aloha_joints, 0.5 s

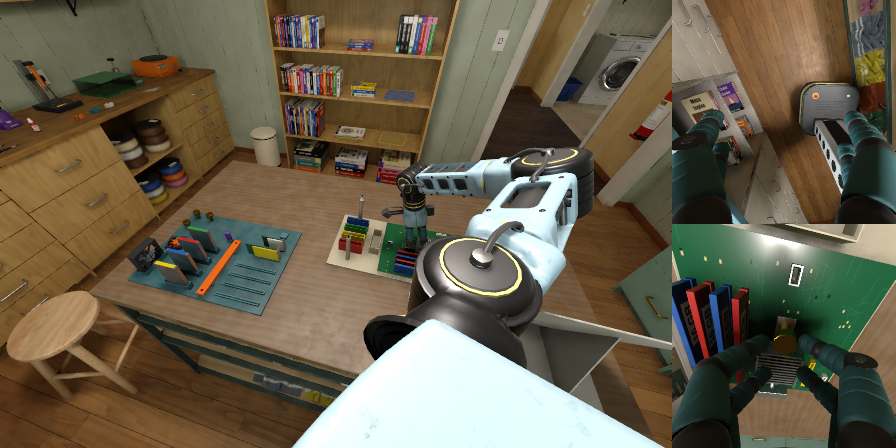R joints 84 106 -114 86 -97 68 -137, 209 -657 74, -19 -12 -97, 50 -87 0, 26, tips 19 -21 131, 19 21 131, -19 21 131, -19 -21 131. L joints 98 104 -96 139 -90 93 -55, 300 357 231, 0 0 -100, 0 -100 0, 112, tips 19 66 131, 19 -66 131, -19 -66 131, -19 66 131. Torso joints 757. Base. Head -55 44. Camera 99 -68 661, 41 -59 -70, -82 -57 0
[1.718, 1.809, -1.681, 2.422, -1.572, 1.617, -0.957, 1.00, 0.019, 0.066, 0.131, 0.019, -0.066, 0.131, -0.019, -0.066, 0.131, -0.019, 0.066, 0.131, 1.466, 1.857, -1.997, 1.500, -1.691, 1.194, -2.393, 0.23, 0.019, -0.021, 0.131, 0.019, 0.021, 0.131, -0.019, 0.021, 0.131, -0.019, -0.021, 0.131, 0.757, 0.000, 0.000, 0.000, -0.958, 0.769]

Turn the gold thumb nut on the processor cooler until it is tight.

[1.721, 1.808, -1.678, 2.422, -1.568, 1.621, -0.956, 1.00, 0.019, 0.066, 0.131, 0.019, -0.066, 0.131, -0.019, -0.066, 0.131, -0.019, 0.066, 0.131, 1.453, 1.838, -1.987, 1.466, -1.640, 1.221, -2.242, 0.19, 0.019, -0.017, 0.131, 0.019, 0.018, 0.131, -0.019, 0.015, 0.131, -0.019, -0.015, 0.131, 0.756, 0.000, 0.000, 0.000, -0.958, 0.769]
